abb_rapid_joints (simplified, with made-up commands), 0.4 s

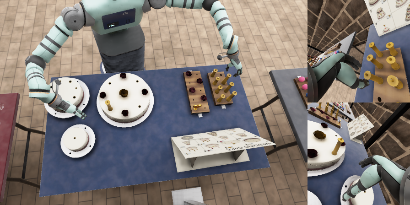R joints 42 65 2 94 118 -103 18, 550 -362 195, -7 11 -99, 81 59 1, 81, tips 13 -10 103, 18 89 104, 3 90 105. L joints 56 86 -41 84 84 -72 69, 603 525 154, 0 0 -100, -86 -50 0, 40, tips 13 -13 105, 18 -65 105, 4 -66 105. Torso joints 152. Base. Camera 991 -172 1117, -35 19 -92, 37 93 5
T_ROB_R: MoveAbsJ [42.0,64.7,2.1,93.5,117.7,-103.0,17.7], v10, fine, tool0;
T_ROB_R: g_MoveTo 80.6;
T_ROB_R: Set_thumb [12.7,-10.4,103.3];
T_ROB_R: Set_index [17.8,89.0,104.3];
T_ROB_R: Set_middle [3.4,89.7,105.3];
T_ROB_L: MoveAbsJ [56.3,86.4,-41.4,83.5,83.7,-71.9,69.4], v10, fine, tool0;
T_ROB_L: g_MoveTo 39.8;
T_ROB_L: Set_thumb [12.6,-13.1,104.6];
T_ROB_L: Set_index [18.0,-65.1,105.3];
T_ROB_L: Set_middle [3.7,-65.9,105.3];
Set_torso [151.7];
Set_base [0.0,0.0,0.0];

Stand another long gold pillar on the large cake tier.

T_ROB_R: Set_thumb [12.6,-10.3,103.3];
T_ROB_L: MoveAbsJ [55.7,85.8,-41.6,83.6,82.4,-71.0,69.8], v10, fine, tool0;
T_ROB_L: g_MoveTo 32.5;
T_ROB_L: Set_thumb [12.6,-18.1,104.6];
T_ROB_L: Set_index [18.0,-61.1,105.3];
T_ROB_L: Set_middle [3.7,-61.9,105.3];
Set_base [-0.1,0.0,0.0];
